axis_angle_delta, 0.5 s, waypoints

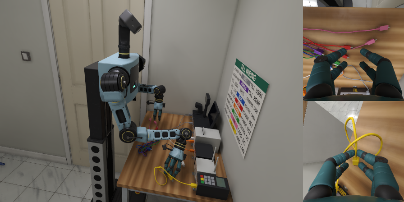R 380 -268 58, -25 -59 -77, -34 80 -50, 0, tips 19 -3 128, 19 12 130, -19 20 131, -19 -20 131. L 244 234 98, 0 0 -100, 0 100 0, 31, tips 18 23 131, 19 -24 131, -19 -23 131, -19 23 131. Base. Camera 364 -1015 798, -13 90 -41, 98 17 6

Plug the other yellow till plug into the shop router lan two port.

right position: -0.6 -0.5 -0.7; rotation: 0.82 -0.34 -0.47 2.2; thumb: 0.0 0.2 -0.1; index: 0.0 -0.6 -0.2; middle: 0.0 0.0 0.0
left position: 0.0 0.0 0.0; gripper: 3.0; thumb: 0.0 0.0 -0.1; index: 0.0 0.0 0.0; middle: 0.0 0.0 0.1; ring: 0.0 0.0 0.0
base: 0.0 0.0 0.0
